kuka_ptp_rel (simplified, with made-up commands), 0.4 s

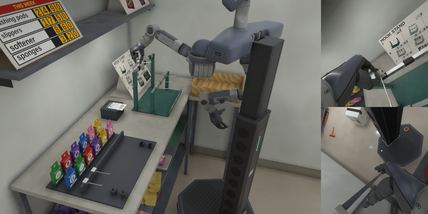R joints -18 -16 -14 90 -15 -109 -73, 147 -229 -22, -10 -90 -43, -49 42 -76, 96, tips 15 -12 123, 21 106 124, 4 106 125, -13 107 122, -28 104 102. L joints -47 79 61 64 -76 -76 15, 644 80 328, -3 -1 -100, -90 -43 3, 5, tips 16 -32 125, 16 -60 126, 6 -45 63, -10 -43 56, -22 -42 51. Torso joints 672. Base. Camera -536 1167 944, 58 -64 -51, -74 -68 1

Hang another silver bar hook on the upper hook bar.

L: PTP_REL {A1 -0.11, A2 -0.18, A3 0.04, A4 0.37, A5 0.13, A6 0.01, A7 -0.21}
L: GRIP(0.0)
